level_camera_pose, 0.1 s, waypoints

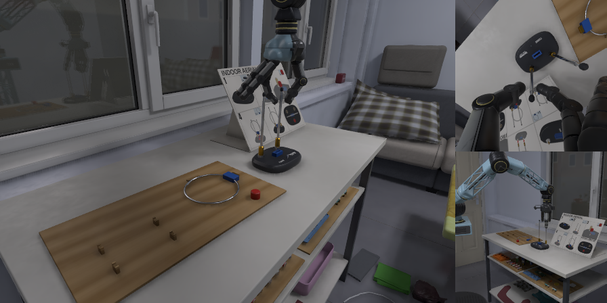R 165 156 819, 1 100 0, -99 1 -15, 20, tips 0 -23 176, 30 124 157, 0 20 178, -30 124 157. Camera 352, 0 38 92, 100 0 0
R541539455501600500401501485020t500500500i500500500m500500500r500500500

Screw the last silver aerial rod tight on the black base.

R541539454501600500401501485005t500508500m500492500
